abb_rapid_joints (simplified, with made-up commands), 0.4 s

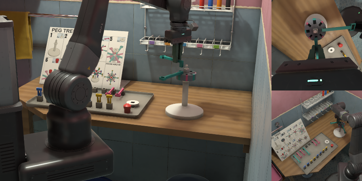R joints -24 33 73 0 74 99, 567 150 218, -1 0 -100, -97 -26 1, 9. Torso joints 421. Base. Camera -300 -1207 609, 43 85 -31, 90 -45 1
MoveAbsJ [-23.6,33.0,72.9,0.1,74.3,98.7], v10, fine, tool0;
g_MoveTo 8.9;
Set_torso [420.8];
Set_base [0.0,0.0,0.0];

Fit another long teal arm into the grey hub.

MoveAbsJ [-23.5,33.7,73.8,0.0,72.7,98.5], v30, fine, tool0;
g_MoveTo 0.0;
Set_base [0.1,-0.1,0.0];
